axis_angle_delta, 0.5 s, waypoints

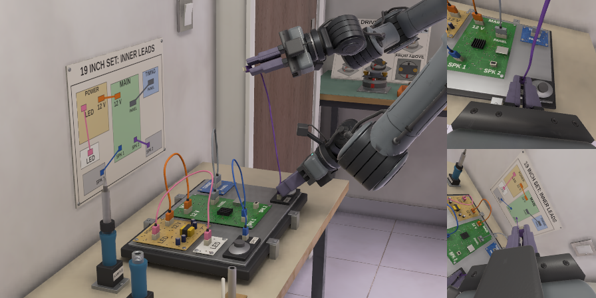R 522 -80 370, 92 23 -33, 40 -36 84, 12. L 454 -123 77, 74 -7 -67, -8 -100 0, 12. Base. Camera 169 1344 645, 27 -91 -30, -96 -28 0

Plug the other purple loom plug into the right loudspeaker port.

right position: -0.1 0.0 0.0; gripper: 0.0
left position: -0.1 0.4 -1.2; rotation: 0.57 0.82 0.12 0.8; gripper: 0.0
base: 0.0 0.0 0.0
